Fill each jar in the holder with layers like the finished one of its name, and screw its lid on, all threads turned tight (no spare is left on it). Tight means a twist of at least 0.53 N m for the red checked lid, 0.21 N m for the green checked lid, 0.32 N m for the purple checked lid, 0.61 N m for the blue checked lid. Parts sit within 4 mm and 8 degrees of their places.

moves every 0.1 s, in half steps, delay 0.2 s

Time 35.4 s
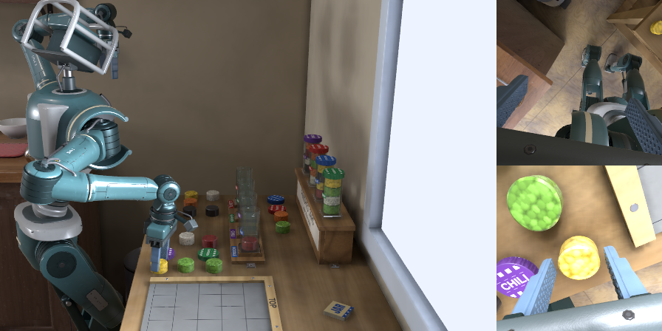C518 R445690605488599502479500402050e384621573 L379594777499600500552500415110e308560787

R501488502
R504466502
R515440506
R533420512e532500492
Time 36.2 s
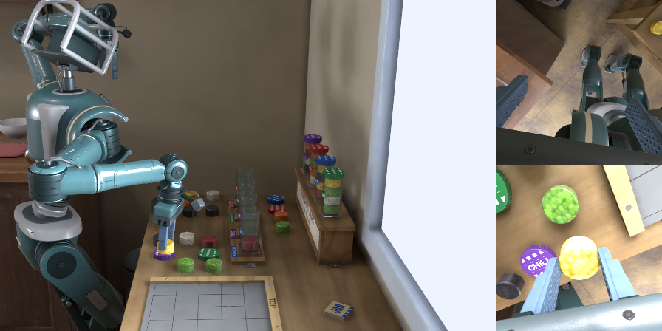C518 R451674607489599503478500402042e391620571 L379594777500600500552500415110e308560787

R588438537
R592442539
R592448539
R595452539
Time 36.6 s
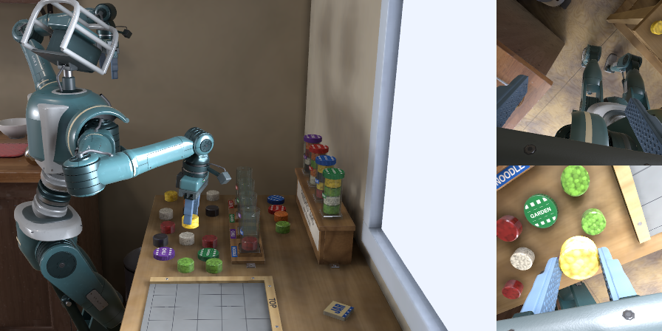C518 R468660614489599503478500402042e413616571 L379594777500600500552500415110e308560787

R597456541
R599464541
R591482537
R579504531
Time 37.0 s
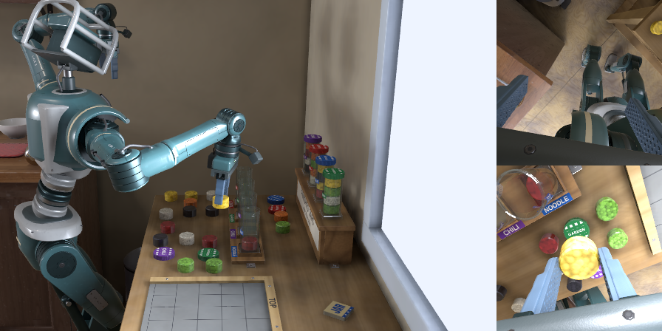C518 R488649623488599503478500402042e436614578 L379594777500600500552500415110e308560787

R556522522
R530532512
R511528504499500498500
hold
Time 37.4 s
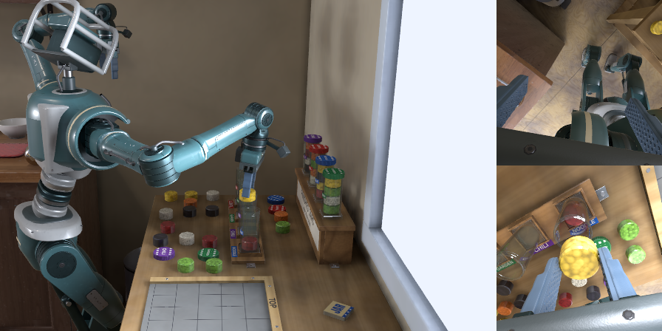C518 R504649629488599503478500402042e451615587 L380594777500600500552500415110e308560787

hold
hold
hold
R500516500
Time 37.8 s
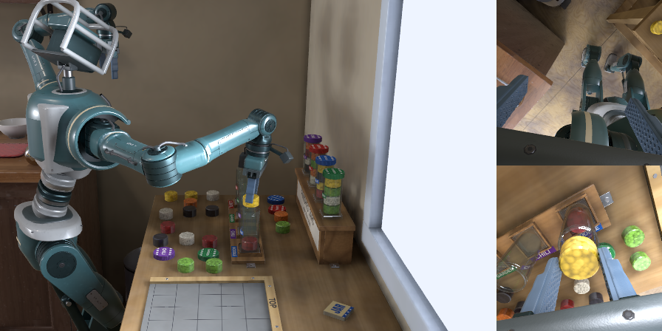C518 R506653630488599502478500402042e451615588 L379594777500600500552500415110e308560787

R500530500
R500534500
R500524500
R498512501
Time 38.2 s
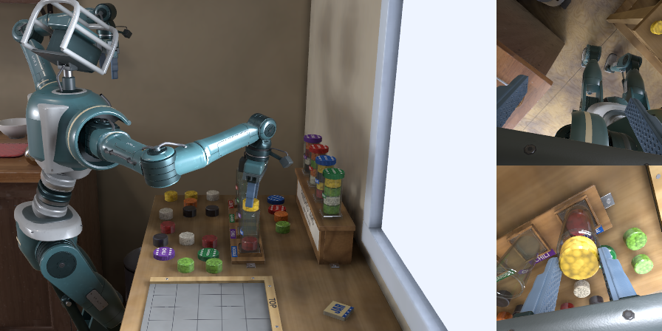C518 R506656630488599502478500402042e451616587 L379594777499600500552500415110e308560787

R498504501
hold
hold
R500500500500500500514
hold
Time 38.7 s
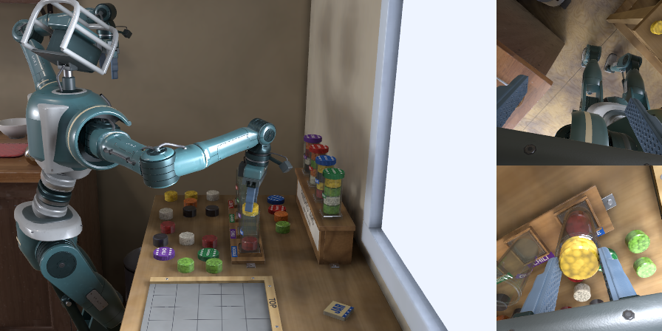C518 R506659630489599502478500402042e450616587 L379594777499600500552500415110e308560787

hold
hold
R498490504
R492470512500502500500
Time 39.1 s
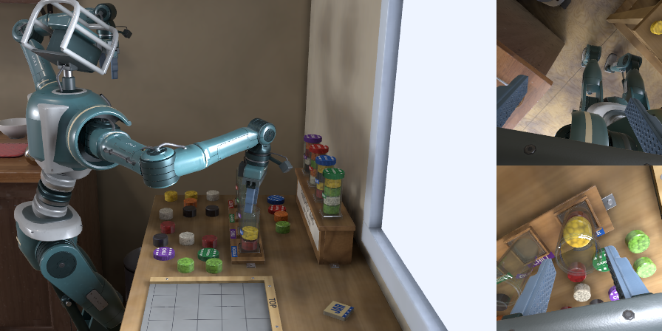C518 R506659630489599502478500402056e450616587 L379594777499600500552500415110e308560787

R479462532500504500500
R461468557499506498500
R446484579497506497500
R437500591497508497500
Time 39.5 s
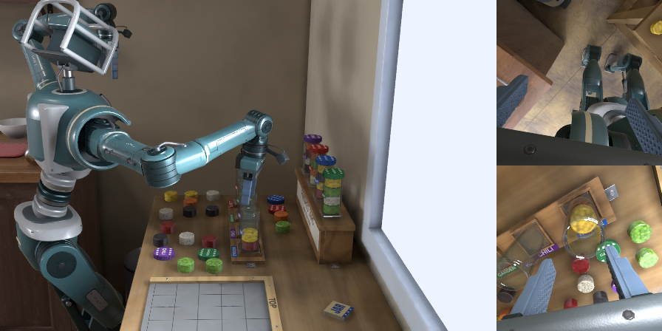C518 R503653634489599503476500403056e451615588 L379594777499600500552500415110e308560787

R437514594499510498500e519496518 Le499500498
R436520592500510497500
R436524592500508497500
R436530592499508498500
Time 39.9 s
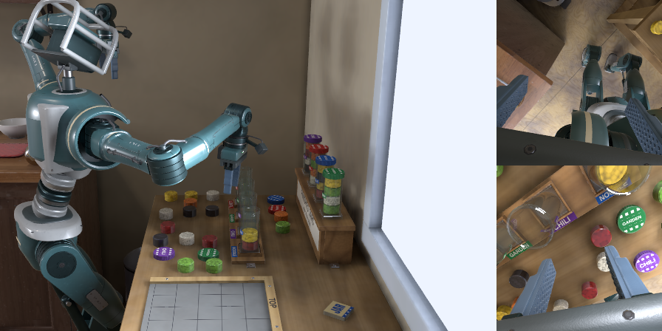C518 R490654653492600501470499404056e454615590 L379594777499600500552500415110e308560787

R439532593499510498500
R440534592499510496500
R439538590499508496500e550504565
R439540590500508497500
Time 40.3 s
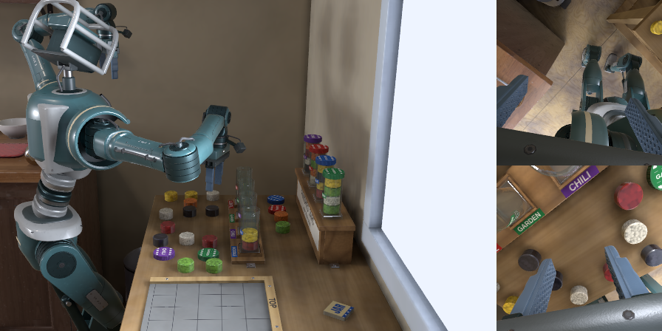C518 R477660673494600501464499407056e462616599 L379594777499600500552500415110e308560786

R442544587500510497500
R444552583500510497500
R452560574500510497500
R462566558500508497500
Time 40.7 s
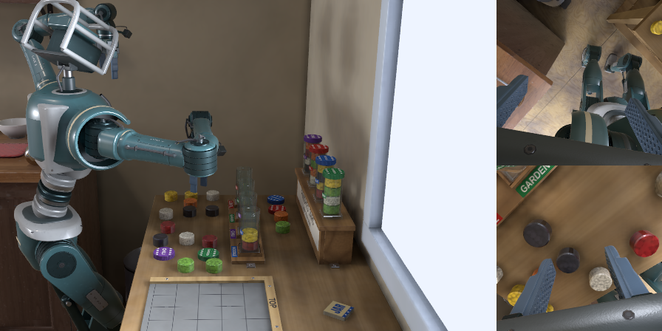C518 R465669692498600500459499409056e472618615 L379594777499600500552500415110e308560786

R474564538500506497500
R488552520
R496532508
R500514500
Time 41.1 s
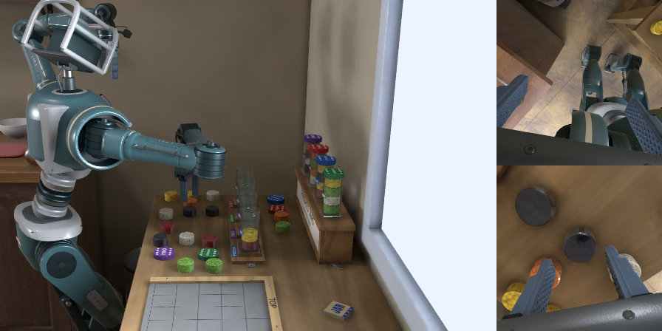C518 R457682703500600500454500411056e477625630 L379594777499600500552500415110e308560786

hold
hold
hold
R502514499500502500500
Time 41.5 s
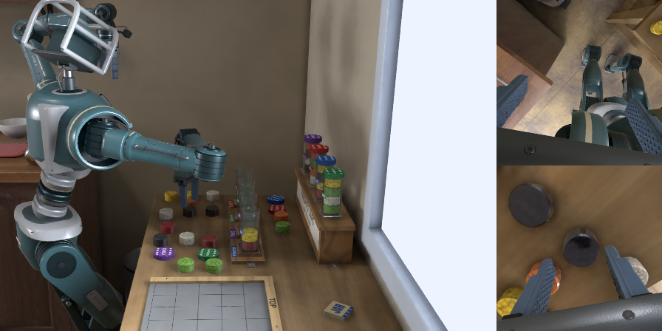C518 R457685703500600500454500411056e477627631 L379594777499600500552500415110e308560786

R503528495
R502532493
R500526497
hold
hold
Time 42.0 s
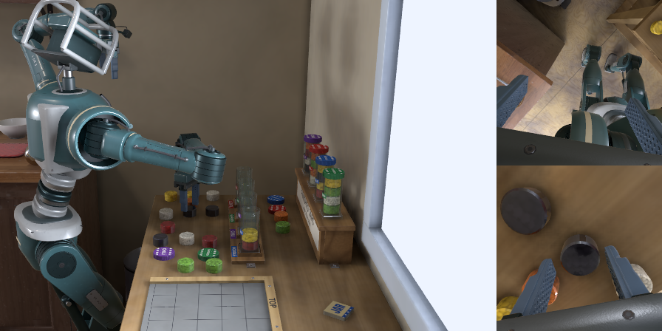C518 R458690702500600500453500412056e477629630 L379594777499600500552500415110e308560786

R500500500
hold
R500500500500500500484
hold
hold
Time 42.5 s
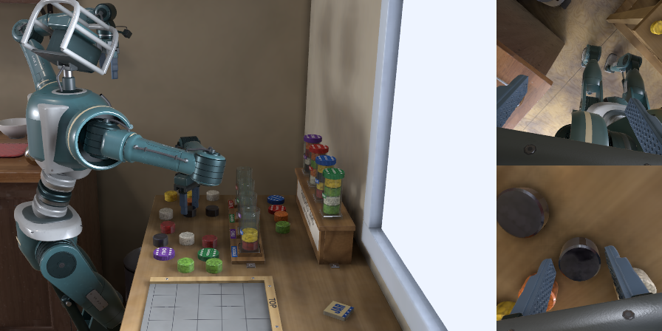C518 R458691702500600500453500412056e477630630 L379594777499600500552500415110e308560786

hold
R500498500
R502480496
R507458489500498500500
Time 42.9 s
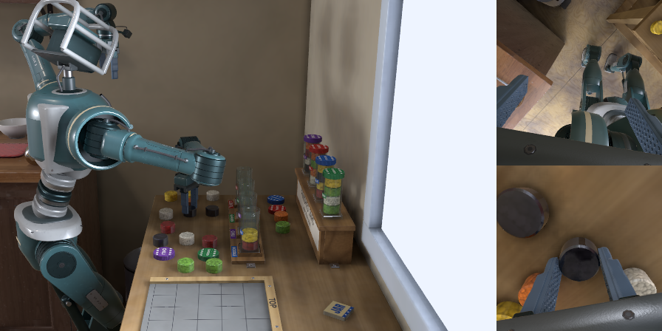C518 R458691702500600500453500412042e477630630 L379594777499600500552500415110e308560786

R519438472500496500500e495462468
R531428455500496500500e487456446
R541428442500496500500e479458429
R546434433500494500500
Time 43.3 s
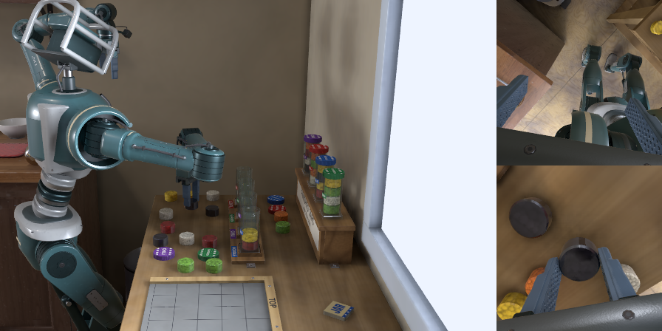C518 R460682698500600500455500411042e476626626 L379594777499600500552500415110e308559786

R549442427500494500500
R551446423500494500500
R553450422500494500500
R554452421499494498500
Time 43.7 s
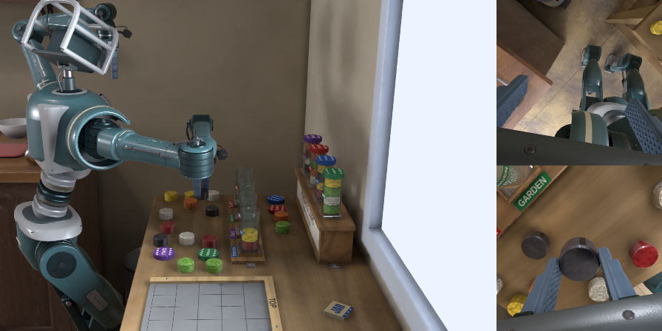C518 R470668684500600501458500409042e470618610 L379594777500600500552500415110e308560786

R554454421499494498500
R554456421
R556458419500496500500
R556458419500494500500
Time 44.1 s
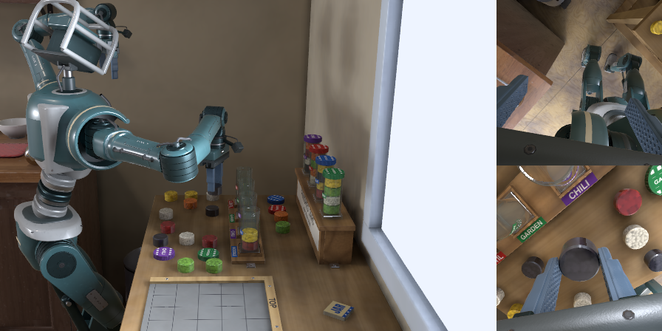C518 R481658667500600501462501407042e461615597 L379594777499600500552500415110e308560786

R556462417497494500500
R556466417497494500500
R558474415499494498500
R559484417499494498500
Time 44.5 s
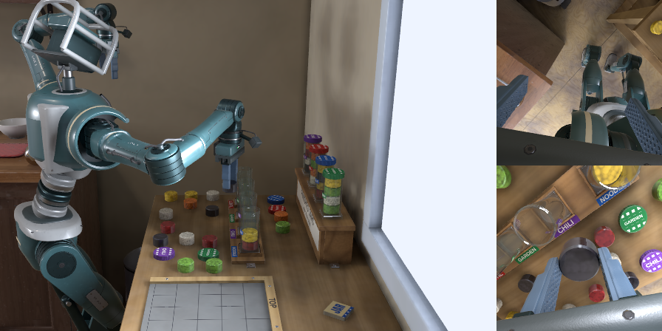C518 R493650650500600500465500406042e453615590 L379594777500600500552500415110e308560786

R549502427499496498500
R540520445500496500500
R525532467
R512532486
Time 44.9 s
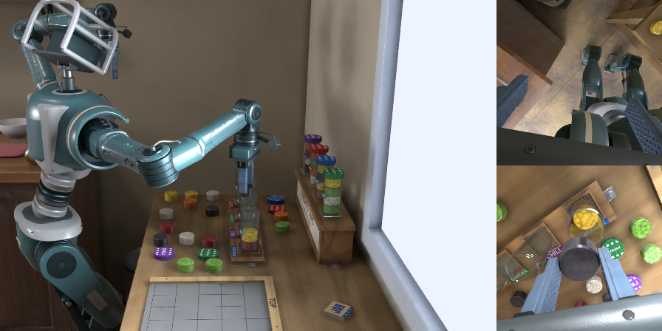C518 R503648633500600500469500405042e449615586 L379594777500600500552500415110e308560786

R502518496
R499506498
hold
hold
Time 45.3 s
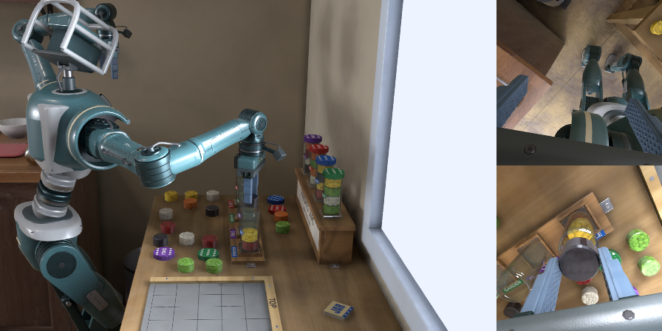C518 R506653630499600500470500405042e448615585 L379594777500600500552500415110e308560786

R501516502
R503530503
R501532502
R500524500
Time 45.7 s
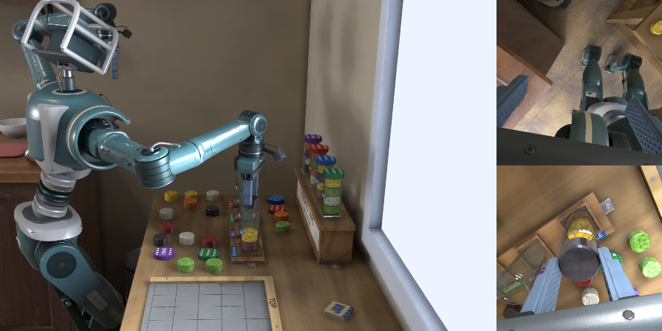C518 R506655630500600500470500405042e448615585 L379594777500600500552500415110e308560786

R500512500
hold
hold
R498500501500500500514
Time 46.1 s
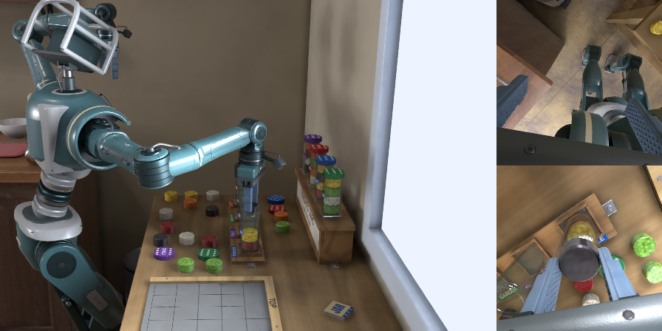C518 R506659630500600500470500405042e447615585 L379594777499600500552500415110e308560786

hold
R500500500
hold
R498498501
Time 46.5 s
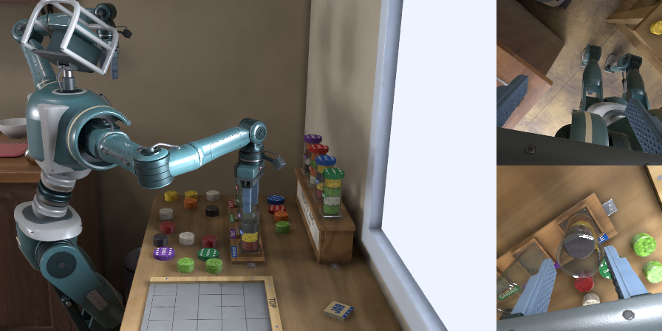C518 R506659630500600500470500405056e447615585 L379594777499600500552500415110e308560786

R495482509
R485466522500498500500
R468466549
R452476574500496500500
R443490589500496500500
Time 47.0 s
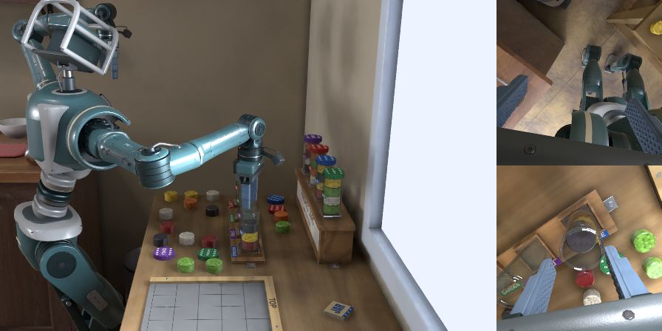C518 R505656632500600500470500405056e448615585 L379594777499600500552500415110e308560786

R439500593500496500500e527496524
R437510594500496500500e534494529 Le498498501
R437514594501494502500e538496538
R440518594e545500546
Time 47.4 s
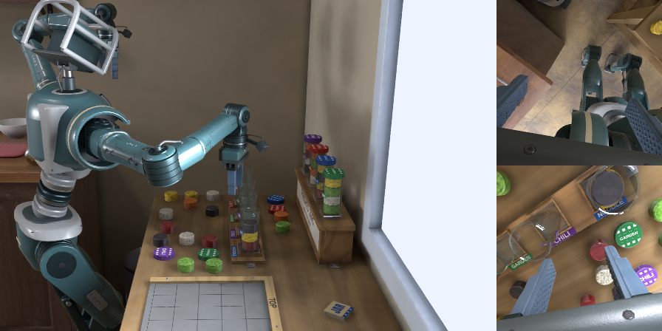C518 R494653650500600500473500404056e453615589 L379594777499600500552500415110e308559787

R441520593500496500500e548500554
R440522592500496500500e550498562
R439522593501496502500
R440524594501496502500
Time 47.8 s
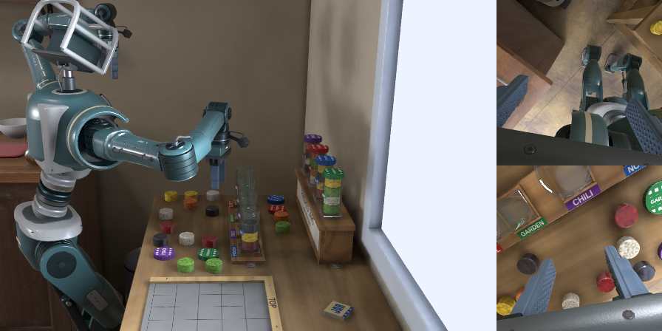C518 R481656670500600500476500403056e462614598 L379594777500600500552500415110e308560786

R441526593500496500500
R440526592500494500500
R440528592
R442528590501496502500
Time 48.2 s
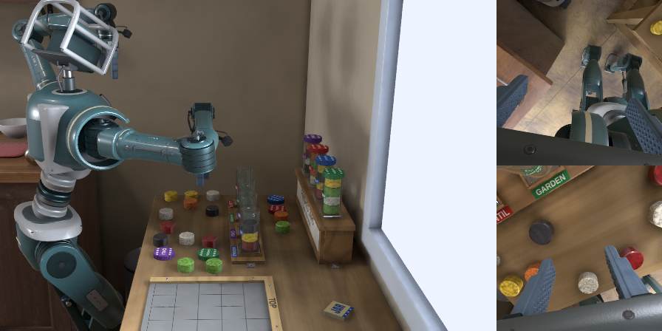C518 R468661689500600500479500402056e473615615 L379594777499600500552500415110e308560786

R443528592501496502500
R443532592500496500500e513510615
R442534590502496499500e503510616
R443538589502494499500
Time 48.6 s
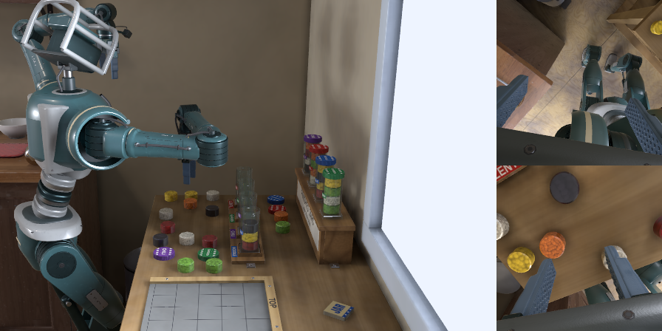C518 R456667709500600500482500402056e479618638 L379594777499600500552500415110e308560786

R445544585
R453550576501496502500
R463550560501496502500
R476546537
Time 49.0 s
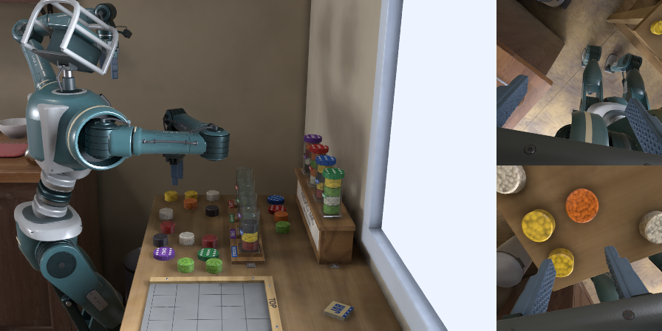C518 R444676728501600499485499401056e479622661 L379594777499600500552500415110e308560786

R488536520
R498522507
hold
hold
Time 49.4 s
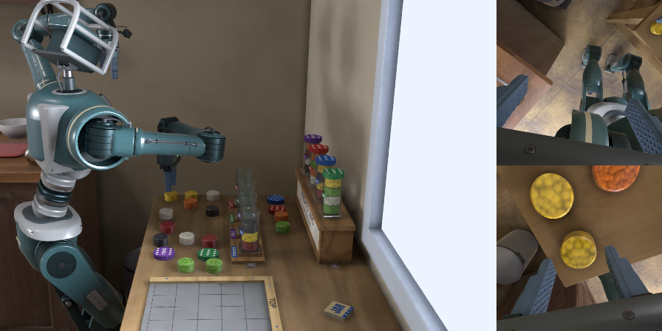C518 R438685737500600499487499401056e476627672 L379594777499600500552500415110e308560786

hold
R499510498
R497520497
R499524498
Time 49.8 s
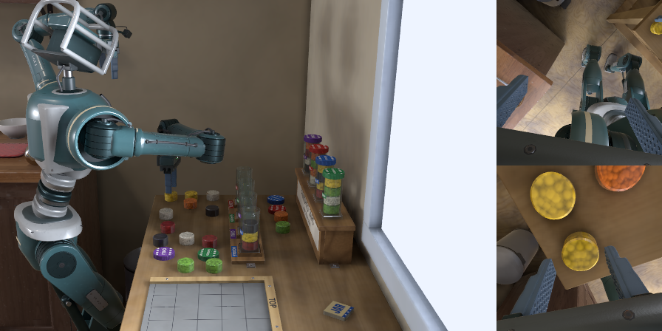C518 R438686737500600500487500401056e476628672 L379594777499600500552500415110e308560786

R500520500
R500512500
R500506500
hold
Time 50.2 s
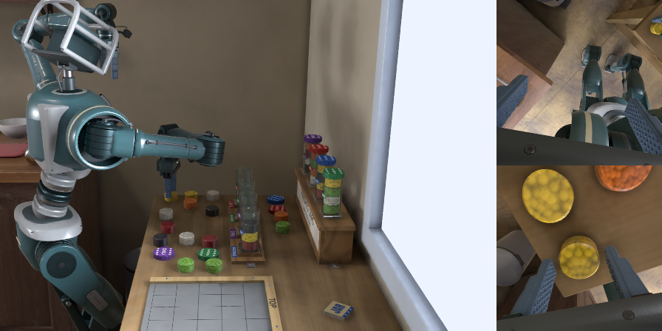C518 R438691736500600500487500401056e475630671 L379594777499600500552500415110e308560786

hold
R500500500500500500484
hold
hold
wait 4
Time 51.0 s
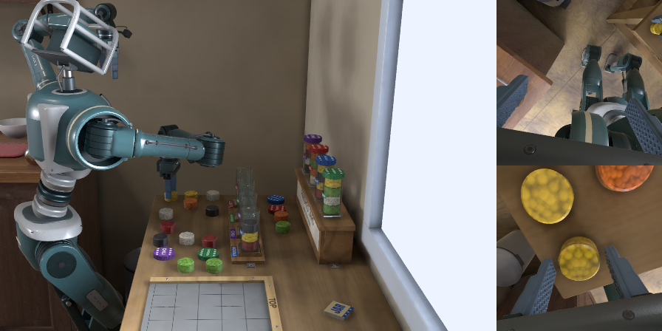C518 R438691737500600500487500401056e475630671 L379594777499600500552500415110e308560786

hold
R502496499
R504478492
R511454481
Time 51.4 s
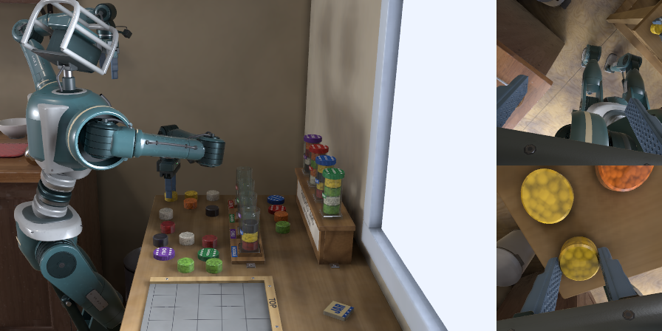C518 R438691736500600500487500401042e475630671 L379594777499600500552500415110e308560786

R526438462
R539432440
R548436423
R552444415
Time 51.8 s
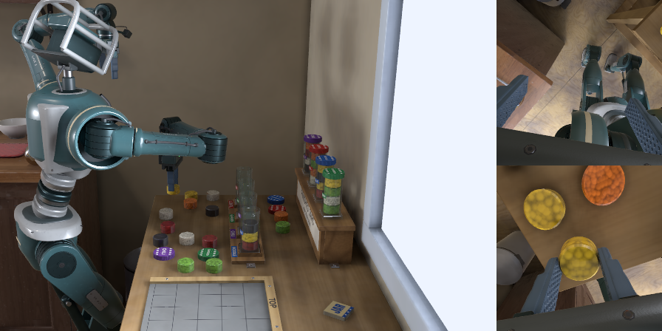C518 R442681731500600500487500401042e477626667 L379594777500600500552500415110e308560786

R555450412
R557454411
R558460410
R560462408
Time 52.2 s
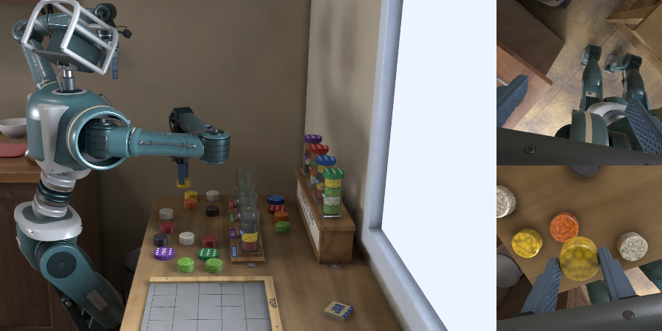C518 R453669713500600500487500401042e480619646 L379594777500600500552500415110e308560786

R560462408
R560464408e462482395
R560464408e457486401
R560466408500498500500e452490411
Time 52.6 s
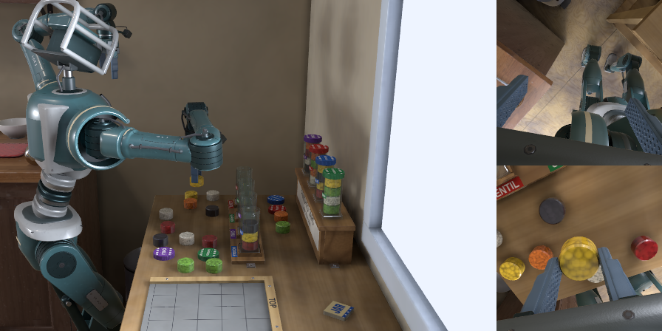C518 R465661694500600500487500401042e476616622 L379594777500600500552500415110e308560786

R560468408
R561468407499500498500
R561468407
R561472407
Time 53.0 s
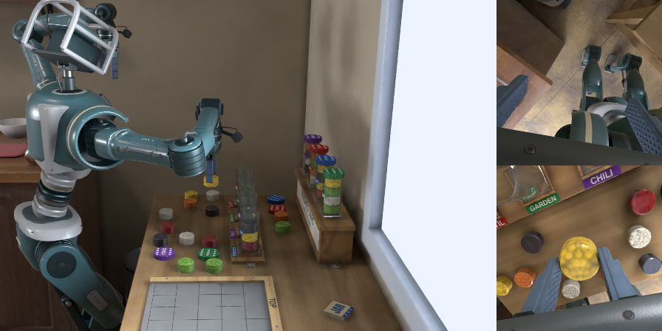C518 R478654674500600501488501401042e466614603 L379594777499600500552500415110e308560786

R560476406
R562478404
R563484403
R563492406
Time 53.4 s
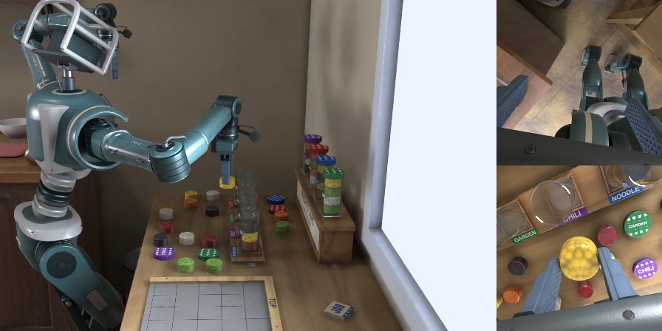C518 R491648654500600500487500401042e456614592 L379594777500600500552500415110e308560786

R558506415
R548520428
R532530454
R515532478
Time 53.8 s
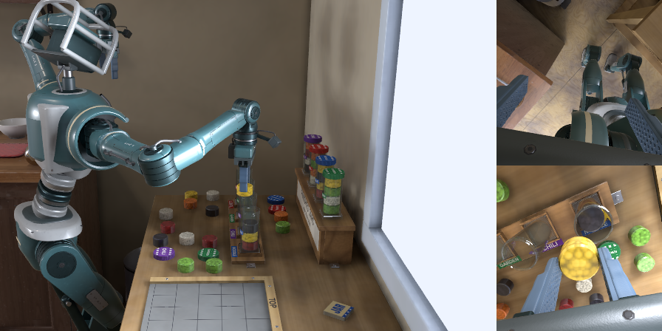C518 R503648635500600500487500401042e450614587 L379594777500600500552500415110e308560786

R506520495
R502508499
R501500502502500499500
hold
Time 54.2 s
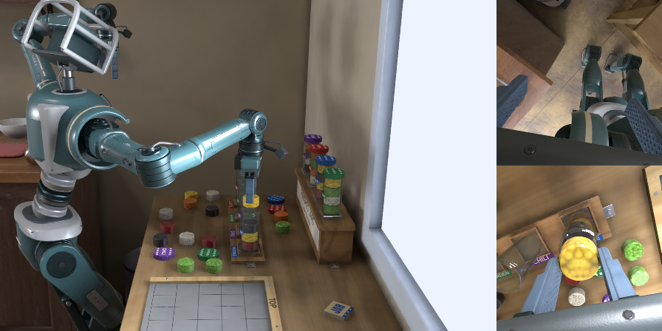C518 R506653630500600500487500401042e448615585 L379594777500600500552500415110e308560786

hold
R497516500
R497530500
R499532498
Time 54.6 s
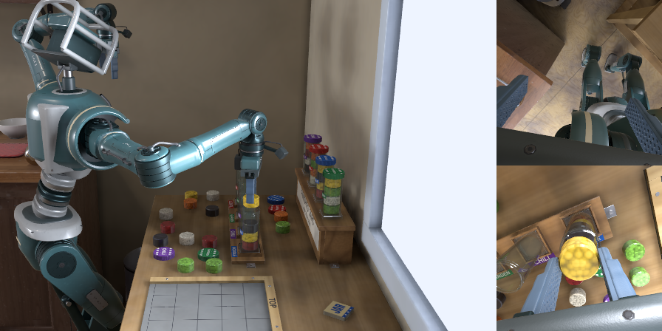C518 R506653630500600501487501401042e448615585 L379594777499600500552500415110e308560786

R500524500
hold
R498504501
hold
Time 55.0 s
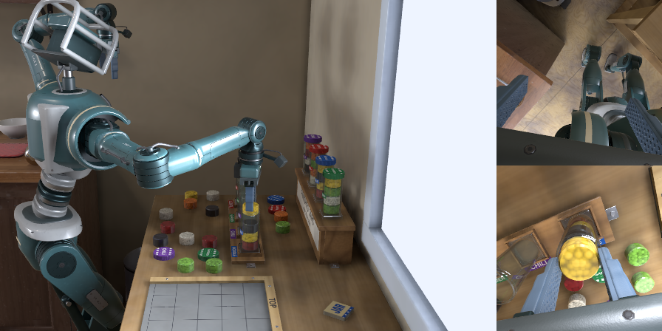C518 R506659630500600500487500401042e447615584 L379594777499600500552500415110e308560786

R500500500
R500500500500500500514
hold
hold
hold
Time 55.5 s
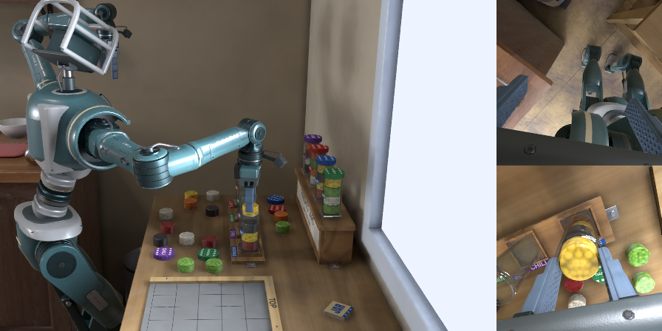C518 R506659630500600500487500401046e447615584 L379594777499600500552500415110e308560786

R500496500
R498480504
R494462515
R484458538
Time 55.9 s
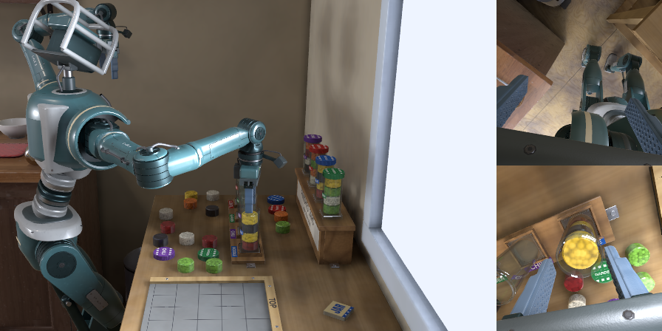C518 R506659630500600500487500401056e447615584 L379594777499600500552500415110e308560786

R475466561
R465486582
R460504594
R459518599e539494536 Le500500500
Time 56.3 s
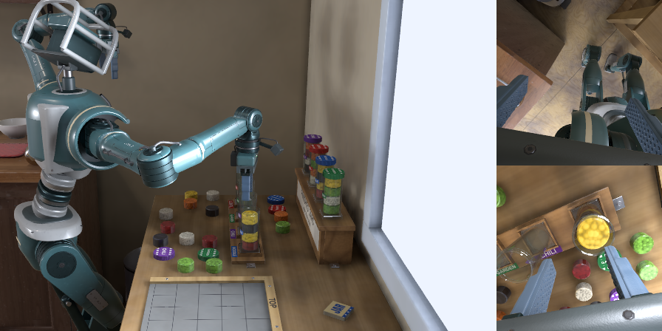C518 R503652638500600500487500401056e450615587 L379594777499600500552500415110e308560786

R459526599
R459532597
R458538595
R461540595
